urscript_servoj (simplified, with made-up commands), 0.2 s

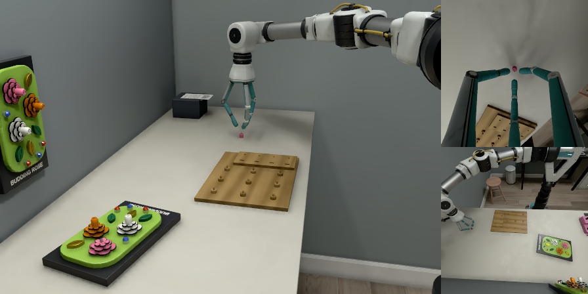R joints 99 69 -104 42 -81 83 -29, 545 -696 829, 0 0 -100, -100 -1 0, 24, tips 0 -19 199, 16 10 200, -16 9 200. Torso joints 275. Base. Camera 243 655 1260, 25 -90 -35, -96 -27 -1
servoj([1.7230, 1.2120, -1.8165, 0.7285, -1.4170, 1.4472, -0.5093])
rq_move(219)
set_thumb([0.000, -0.019, 0.199])
set_index([0.016, 0.010, 0.200])
set_middle([-0.016, 0.009, 0.200])
set_torso([0.275])
set_base([0.000, 0.000, 0.0000])

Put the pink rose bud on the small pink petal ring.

servoj([1.6675, 1.1973, -1.8127, 0.7010, -1.3883, 1.4058, -0.5250])
set_index([0.016, 0.009, 0.199])
set_base([0.000, 0.000, -0.0002])
